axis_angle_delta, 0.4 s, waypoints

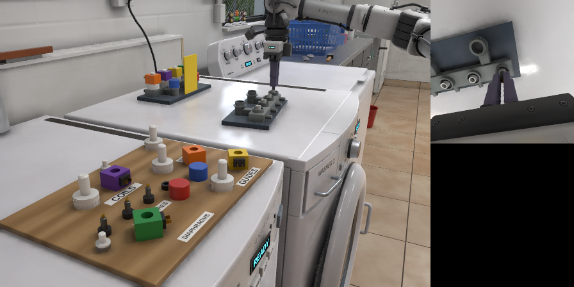R 708 -371 76, -1 0 -100, 13 -99 0, 7. Base. Camera 342 712 317, 43 -83 -36, -89 -46 0

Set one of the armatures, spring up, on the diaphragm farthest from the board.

position: 0.0 0.0 -0.7; gripper: 1.8
base: 0.0 0.0 0.0
